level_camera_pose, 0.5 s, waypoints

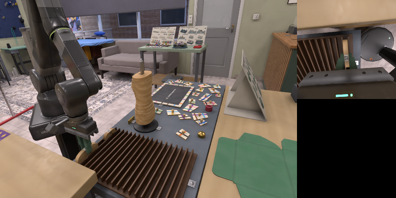R -248 413 471, 0 100 1, -89 -1 46, 13. Base. Camera 464, -2 43 90, 100 5 0
R438603368500600501411499546013 B500500500

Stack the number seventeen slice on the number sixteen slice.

R441576370511599496412511545000
